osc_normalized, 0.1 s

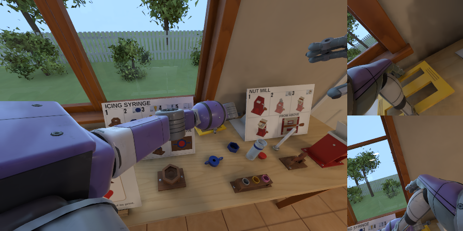R 427 -34 492, -11 85 -52, 89 32 33, 96, tips 15 -12 123, 21 106 124, 4 106 125, -13 107 122. L 641 183 45, 2 2 -100, -58 -81 -2, 96, tips 16 12 123, 21 -104 125, 3 -104 125, -13 -103 121. Base. Camera 99 52 559, 60 46 -65, 61 -79 0

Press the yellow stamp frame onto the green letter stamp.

[0.000, 0.000, 0.000, 0.000, 0.000, 0.000, -1.00, 0.000, 0.000, 0.000, 0.000, 0.000, 0.000, 0.000, 0.000, 0.000, 0.000, 0.000, 0.000, -0.001, 0.000, 0.046, 0.000, 0.000, 0.000, -0.79, 0.000, 0.000, 0.000, 0.000, 0.000, 0.000, 0.000, 0.000, 0.000, 0.000, 0.000, 0.000, 0.000, 0.000, 0.000]
